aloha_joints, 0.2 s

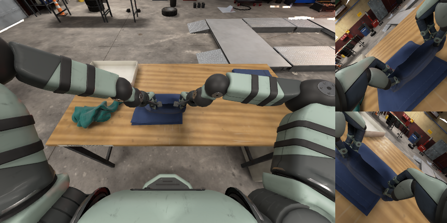R joints 107 35 82 119 67 22 -8, 490 -67 901, -2 21 -98, 100 7 -1, 1, tips 13 29 105, 17 42 105, 2 43 106, -11 39 103. L joints 141 15 35 122 26 13 7, 488 66 902, -1 -21 -98, -100 6 0, 1, tips 14 -28 105, 19 -42 106, 3 -41 106, -10 -38 102. Torso joints 649. Base. Head 0 55. Camera 127 0 1371, 57 0 -82, 0 -100 0
[2.455, 0.257, 0.609, 2.131, 0.456, 0.230, 0.115, 0.01, 0.014, -0.028, 0.105, 0.019, -0.042, 0.106, 0.003, -0.041, 0.106, -0.010, -0.038, 0.102, 1.869, 0.607, 1.425, 2.068, 1.172, 0.376, -0.142, 0.01, 0.013, 0.029, 0.105, 0.017, 0.042, 0.105, 0.002, 0.043, 0.106, -0.011, 0.039, 0.103, 0.649, 0.000, 0.000, 0.000, 0.001, 0.959]

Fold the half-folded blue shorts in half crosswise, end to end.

[2.447, 0.233, 0.607, 2.236, 0.475, 0.389, 0.183, 0.00, 0.017, -0.064, 0.086, 0.014, -0.019, 0.093, 0.004, -0.030, 0.099, -0.011, -0.039, 0.102, 1.852, 0.613, 1.406, 2.190, 1.197, 0.499, -0.038, 0.00, 0.017, 0.065, 0.085, 0.016, 0.021, 0.094, 0.005, 0.030, 0.099, -0.011, 0.038, 0.103, 0.649, 0.000, 0.000, 0.000, 0.004, 0.959]
